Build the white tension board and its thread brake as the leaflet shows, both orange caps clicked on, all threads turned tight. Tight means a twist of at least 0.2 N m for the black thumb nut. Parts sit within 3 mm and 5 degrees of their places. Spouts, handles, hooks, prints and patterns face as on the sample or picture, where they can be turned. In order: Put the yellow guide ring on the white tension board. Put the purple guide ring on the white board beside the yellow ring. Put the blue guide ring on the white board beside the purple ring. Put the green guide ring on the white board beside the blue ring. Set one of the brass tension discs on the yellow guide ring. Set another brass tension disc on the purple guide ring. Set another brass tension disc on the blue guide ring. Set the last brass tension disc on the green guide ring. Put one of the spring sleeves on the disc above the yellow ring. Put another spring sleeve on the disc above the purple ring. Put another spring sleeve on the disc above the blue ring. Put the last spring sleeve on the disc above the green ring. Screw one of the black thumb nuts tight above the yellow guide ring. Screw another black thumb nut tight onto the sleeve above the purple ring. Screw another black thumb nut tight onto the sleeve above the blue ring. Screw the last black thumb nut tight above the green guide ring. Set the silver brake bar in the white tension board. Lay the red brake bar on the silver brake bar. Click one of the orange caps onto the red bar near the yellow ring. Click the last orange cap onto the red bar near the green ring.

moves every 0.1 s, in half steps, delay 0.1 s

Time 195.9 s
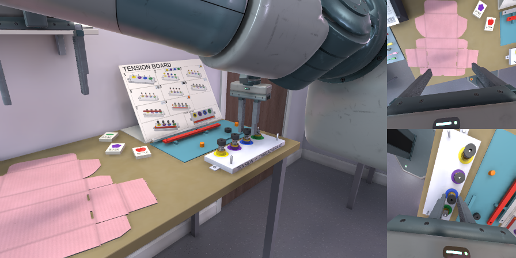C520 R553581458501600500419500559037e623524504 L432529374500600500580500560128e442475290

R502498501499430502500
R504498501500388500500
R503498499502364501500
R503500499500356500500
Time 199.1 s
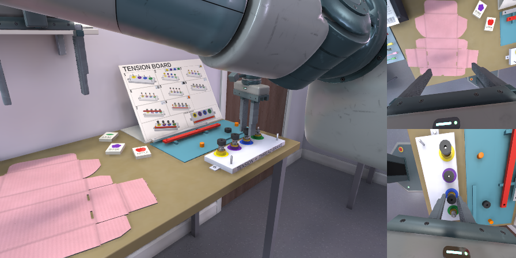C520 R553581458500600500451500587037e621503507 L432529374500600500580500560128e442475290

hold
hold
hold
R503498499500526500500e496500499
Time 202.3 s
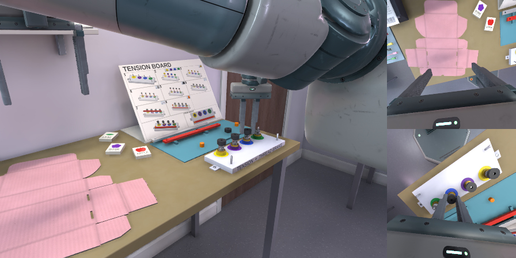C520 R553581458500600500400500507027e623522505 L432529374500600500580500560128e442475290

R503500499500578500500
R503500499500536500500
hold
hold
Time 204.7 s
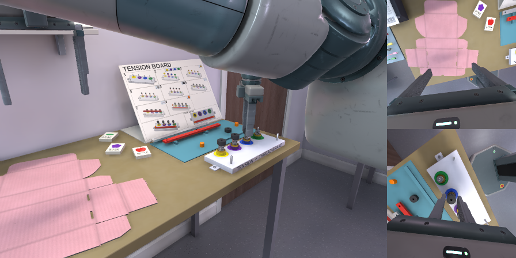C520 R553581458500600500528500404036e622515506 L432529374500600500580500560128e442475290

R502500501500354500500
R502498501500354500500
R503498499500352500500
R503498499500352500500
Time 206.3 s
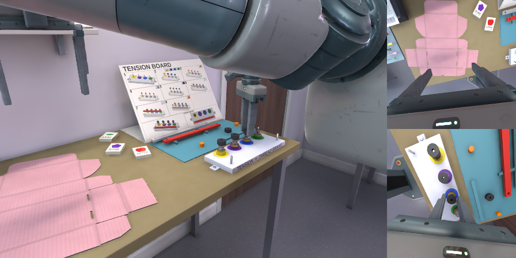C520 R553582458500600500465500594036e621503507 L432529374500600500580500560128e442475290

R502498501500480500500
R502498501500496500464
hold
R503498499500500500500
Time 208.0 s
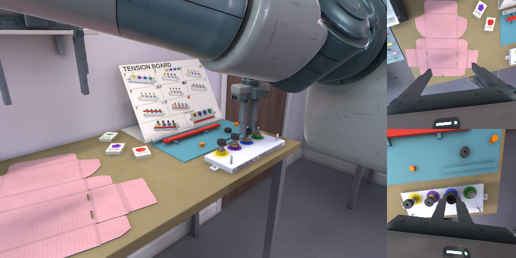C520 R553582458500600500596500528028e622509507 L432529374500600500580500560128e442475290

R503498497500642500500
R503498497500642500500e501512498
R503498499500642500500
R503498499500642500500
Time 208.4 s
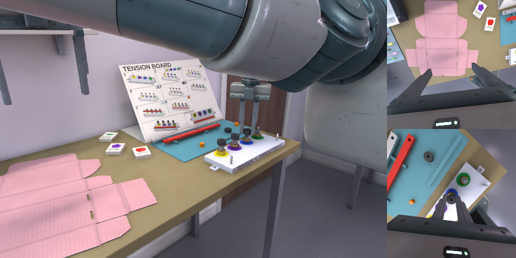C520 R553582458500600500591500459028e622511507 L432529374500600500580500560128e442475290

R503498499500642500500
R503498499500644500500
R503498499500644500500
R503498499500642500500e501516498
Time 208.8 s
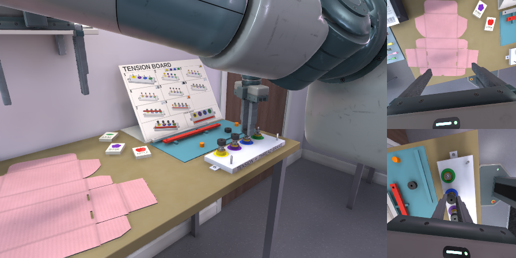C520 R553582458500600500523500403028e623515506 L432529374500600500580500560128e442475290

R501498498500642500500
R501498498499642502500
R503498499499644502500
R503498499499642502500
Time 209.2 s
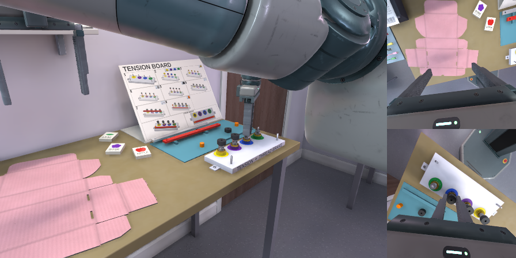C520 R553582458500600500445500416028e623518506 L432529374500600500580500560128e442475290

R503498499499642502500e502522494
R503498499500642500500
R503498499500636500500
R503498499500598500500
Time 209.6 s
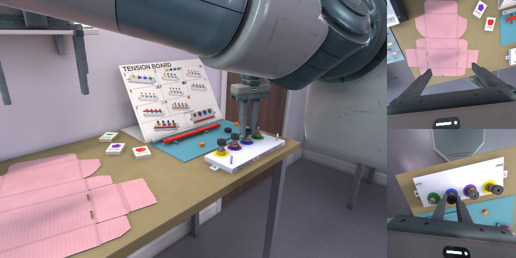C520 R553582458500600500402500481028e623522505 L432529374500600500580500560128e442475290

R503498499500554500500
hold
hold
hold
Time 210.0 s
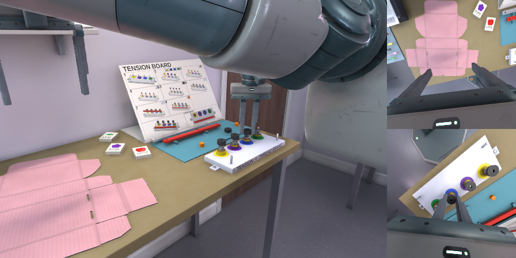C520 R553582458500600500400500504027e623523505 L432529374500600500580500560128e442475290

R502498501500502500500
R502498501500516500500
R502498501500542500500e500502500
R502498501502552501500
R502498501502540501500
hold
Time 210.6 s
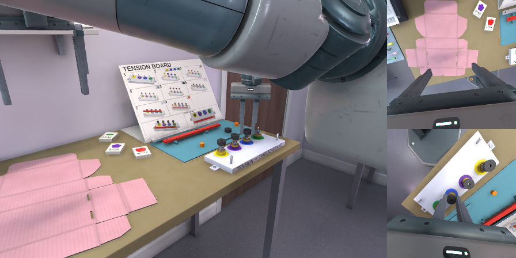C520 R553582458500600500402500520027e623523505 L432529374500600500580500560128e442475290

R503498499500508500500
hold
hold
R503498499500504500514
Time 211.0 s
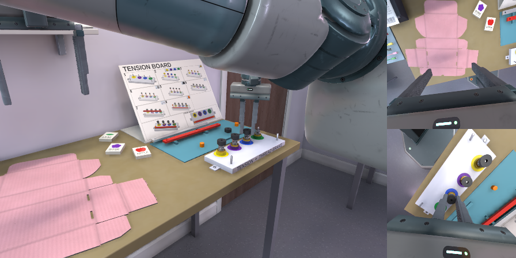C520 R553582458500600500404500527027e623524504 L432529374500600500580500560128e442475290

hold
hold
hold
hold
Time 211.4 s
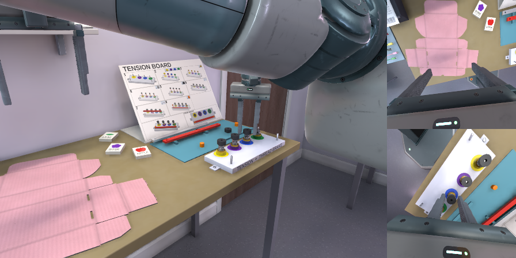C520 R553582458500600500404500529041e623524504 L432529374500600500580500560128e442475290

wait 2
R502490501500458500500
R501478503500416500500e497466507
R497466518500382500500e502426516
R490458537500374500500e507420516
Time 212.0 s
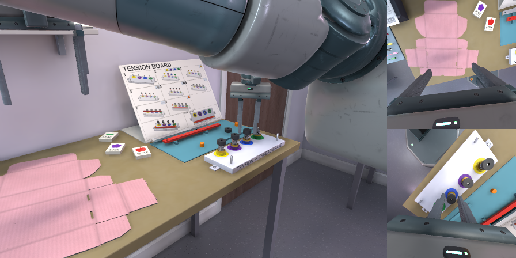C520 R553581458500600500401500511041e623522505 L432529374500600500580500560128e442475290

R483462560500378500500e513436511
R475472576500382500500e516458508
R473486586499386502500
R471494592499388502500
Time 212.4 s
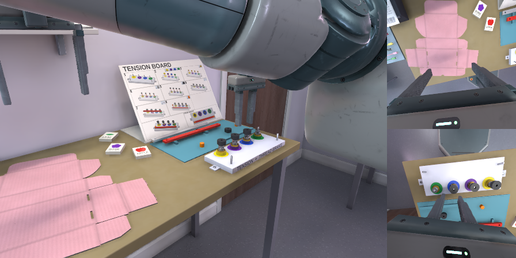C520 R550575466500600500417501445041e624511507 L432529374500600500580500560128e442475290

R471502592500388500500
R470514589500386500500
R470528587502384501500
R476544574502380501500
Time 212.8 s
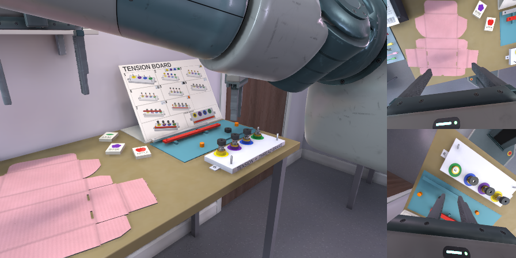C520 R544575483500600499474500403041e625509507 L432529374500600500580500560128e442475290

R482560557501374503500e493516497
R491558535499370502500
R497546520501370503500
R502528507502400501500
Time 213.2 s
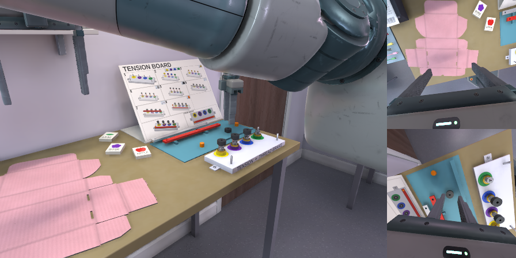C520 R541584492500600499535499406041e624511507 L432529374500600500580500560128e442475290

R502512501502442501500
hold
R502498501500494500500
R502498501
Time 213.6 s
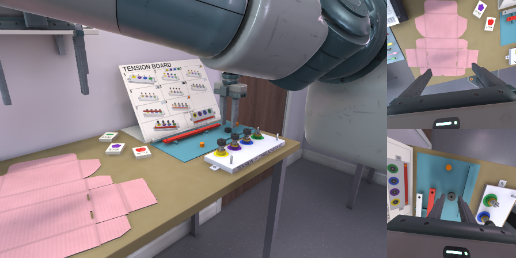C520 R541587492500600500571500430041e624512507 L432529374500600500580500560128e442475290

hold
hold
R503510499
R503522499
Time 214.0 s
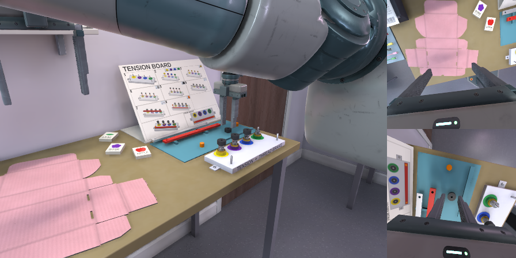C520 R540587493500600500572500430041e624512507 L432529374500600500580500560128e442475290

R503534497
R503536499
R503526497
hold
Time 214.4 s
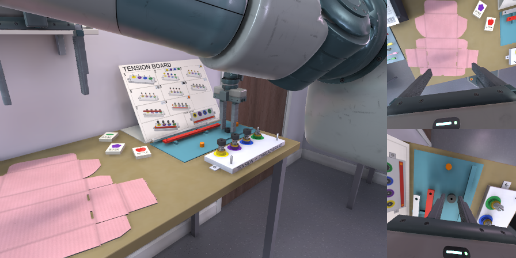C520 R540592492500600500572500430041e624514506 L432529374500600500580500560128e442475290

hold
R503500499500500500460
hold
hold
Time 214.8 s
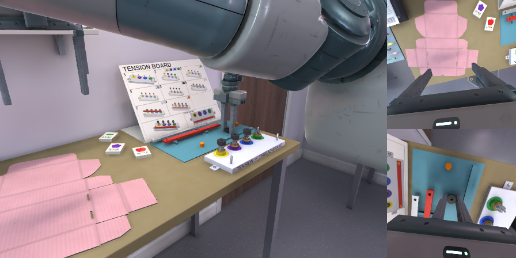C520 R541594492500600500572500430028e624515506 L432529374500600500580500560128e442475290

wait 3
R502492501
R502482501500494500500
R503462499499458502500
R505446498499416502500
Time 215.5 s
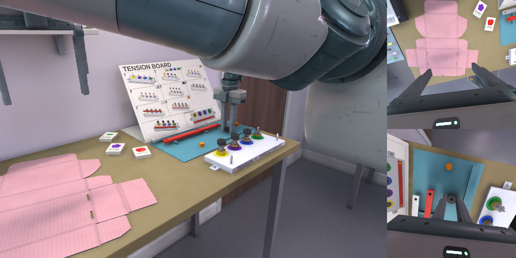C520 R540592492501600500573500432027e624515506 L432529374500600500580500560128e442475290

R513428490499384502500
R522418481500370500500
R539422466500366500500e521446506
R555436453501366498500
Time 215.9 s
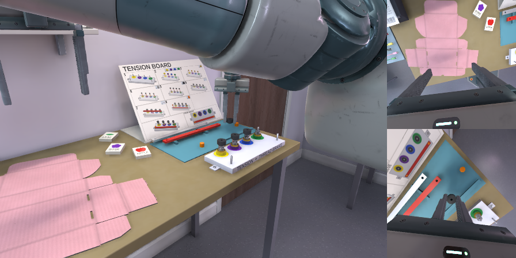C520 R543579490500600500600500497027e627506508 L432529374500600500580500560128e442475290

R567460442501366498500
R574476436500366500500
R577492433498366499500
R575500433498366499500e546496498
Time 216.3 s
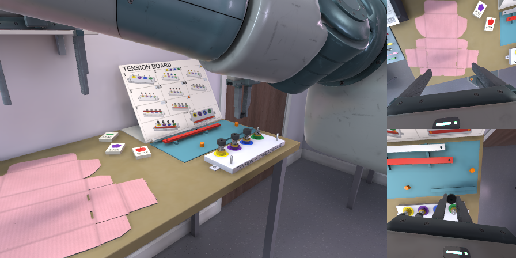C520 R553574481499600501580500560027e633503508 L432529374500600500580500560128e442475290

R569510439499366497500e535498499 Le498492506
R558514450501366498500e530500499
R542518465501366498500e517506500
R525514480500374500500e511504498
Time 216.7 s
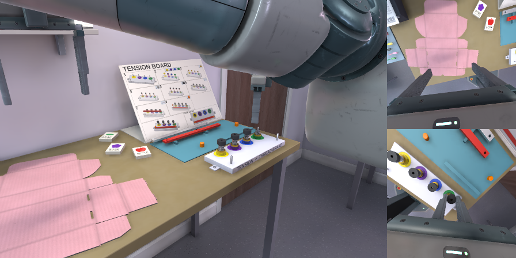C520 R563576472500600500516500599027e640502508 L432529374500600500580500560128e442474290

R513512490498408499500
hold
R503502497500482500500
hold
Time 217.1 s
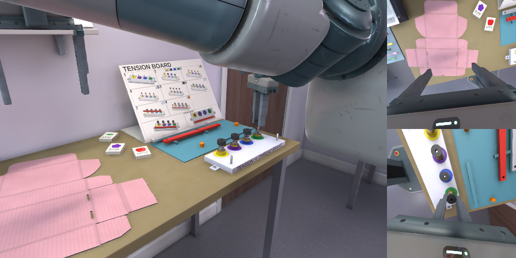C520 R565578470500600500467500594027e641503508 L432529374500600500580500560128e442474290

hold
hold
R503506499
R503512497500498500500
R503518497
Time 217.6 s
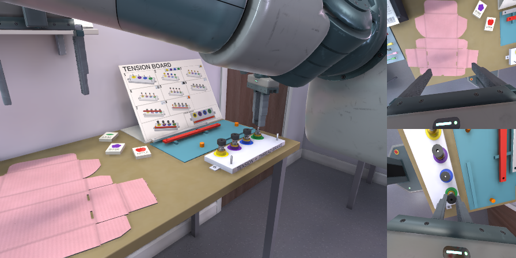C520 R565578470500600500467500594027e641503508 L432529374500600500580500560128e442474290

R501518498500504500500
R500512500500544500500
R500506500500590500500
R503502499499626502500e503512499
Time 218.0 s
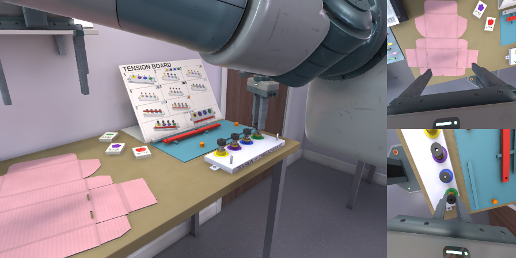C520 R565581470501600500471500596027e641505508 L432529374500600500580500560128e442474290

R503502499499642502500
R503502499499646502500
R503502499499648502500
R503502499501648503500
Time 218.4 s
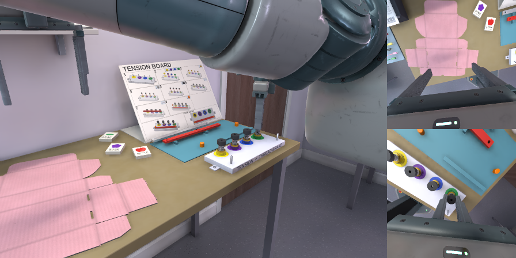C520 R565581470500600500543500590027e641507508 L432529374500600500580500560128e442475290

R503502499502648501500e498514499
R503502499502648501500
R503502499502648501500
R503502499502648501500
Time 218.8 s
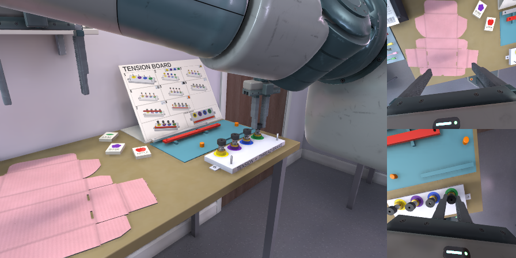C520 R565581470500600500598500519027e641510507 L432529374500600500580500560128e442475290

R503502499502648501500e501514498
R503502499502648501500
R503502499502650501500
R503502499502650501500
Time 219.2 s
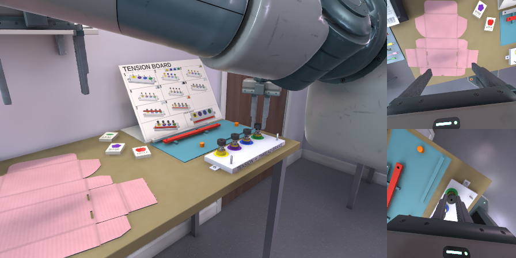C520 R565581470500600500580500440027e642512507 L432529374500600500580500560128e442474290

R503502499500648500500e499516497
R503502499500648500500
R503502499500648500500
R503502499500648500500
